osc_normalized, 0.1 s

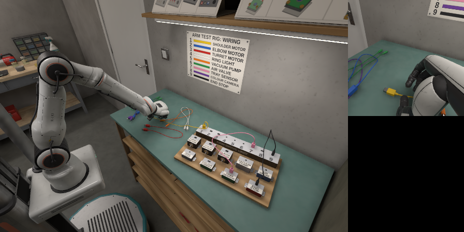R 613 194 30, -8 45 -89, 97 24 4, 12, tips 24 43 155, 25 90 157, 9 62 105, -14 57 94, -30 55 85. Base. Camera 275 -701 731, 38 70 -60, 85 -52 -7

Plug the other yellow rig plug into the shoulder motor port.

[-0.006, 0.022, -0.012, 0.000, 0.000, 0.000, 0.83, 0.000, 0.010, -0.003, 0.000, -0.006, -0.003, 0.000, 0.000, 0.000, 0.000, 0.000, 0.000, 0.000, 0.000, 0.000, 0.000, 0.000, 0.000]
